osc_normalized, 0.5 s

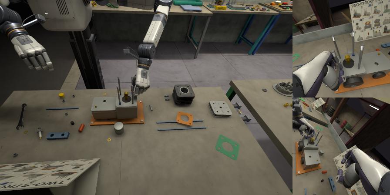R 511 60 286, 18 19 -97, 68 68 26, 10, tips 18 30 106, 18 65 108, 6 44 74, -10 40 66, -22 39 59. L 482 381 122, 7 -41 -91, -99 -17 0, 0, tips 17 -36 106, 19 -54 108, 7 -44 67, -10 -40 59, -21 -40 54. Base. Camera 993 387 626, -69 9 -72, 8 100 5

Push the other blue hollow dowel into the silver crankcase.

[0.000, 0.000, 0.000, 0.000, 0.000, 0.000, 0.80, 0.000, 0.000, 0.000, 0.000, 0.000, 0.000, 0.000, 0.000, 0.000, 0.000, 0.000, 0.000, 0.000, 0.000, 0.000, 0.000, 0.000, -0.144, 0.000, 0.000, 0.000, 1.00, 0.004, -0.006, -0.001, 0.000, 0.007, -0.002, 0.000, -0.007, -0.015, 0.001, -0.007, -0.015, -0.003, -0.009, -0.015, 0.000, 0.001, 0.001]
